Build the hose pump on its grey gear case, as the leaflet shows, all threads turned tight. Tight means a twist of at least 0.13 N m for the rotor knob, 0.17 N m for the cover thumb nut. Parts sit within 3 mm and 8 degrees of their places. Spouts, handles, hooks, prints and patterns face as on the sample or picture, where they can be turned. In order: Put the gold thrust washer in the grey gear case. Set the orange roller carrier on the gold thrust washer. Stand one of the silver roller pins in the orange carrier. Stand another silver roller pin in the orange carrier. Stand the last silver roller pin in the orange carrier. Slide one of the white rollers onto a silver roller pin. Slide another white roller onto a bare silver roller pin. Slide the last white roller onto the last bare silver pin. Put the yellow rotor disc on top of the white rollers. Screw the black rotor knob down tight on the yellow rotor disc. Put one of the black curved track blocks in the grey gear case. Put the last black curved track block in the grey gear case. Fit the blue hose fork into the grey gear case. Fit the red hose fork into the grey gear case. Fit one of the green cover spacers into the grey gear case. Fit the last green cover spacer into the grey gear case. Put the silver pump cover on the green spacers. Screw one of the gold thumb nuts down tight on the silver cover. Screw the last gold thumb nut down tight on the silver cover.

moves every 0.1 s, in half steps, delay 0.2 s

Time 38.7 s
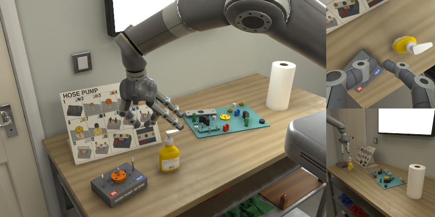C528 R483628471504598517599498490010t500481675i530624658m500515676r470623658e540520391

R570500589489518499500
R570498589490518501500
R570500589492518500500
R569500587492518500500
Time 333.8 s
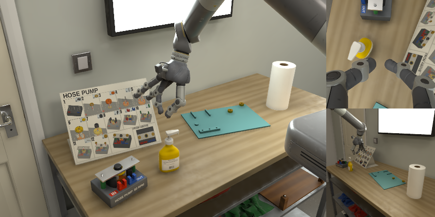C528 R502628492473593474431500572015t500480675i530625656m500518678r470622659e549509433

R569500581506500492500r500504496e508510544
R568500581506500492500e508512544
R570500583508500492500e510514543
R570498583509500494500e510516545
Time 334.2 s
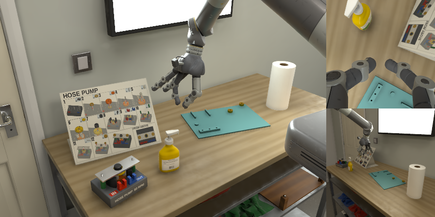C528 R517628510478595478431500572015t500479675i530624658m500518678r470621660e550511442

R569500581509500494500e510518545
R569500581508500492500e513518546
R568498581506500492500e516520550
R568500583507500494500e516522552
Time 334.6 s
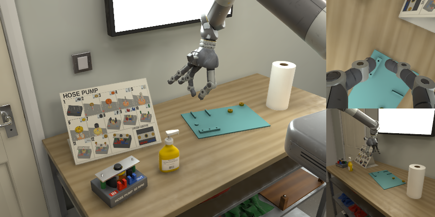C528 R533628528483597484431500572015t500479675i530624658m500518678r470621660e553515452

R570500583509500494500e517522549
R569502581509498494500e519524549
R569504581509500494500e522528552
R568512581507500494500e525534553
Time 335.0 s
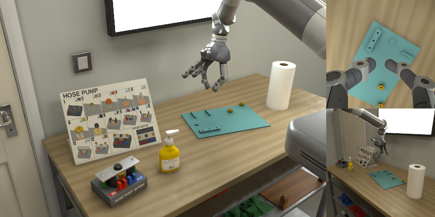C528 R549628546489599488431501572015t500479675i530624658m500518678r470621660e557519464

R567524579507500494500e525542555
R561544573509500494500e522548552
R552564563509500494500e517556547
R540580547507500496500e511560541
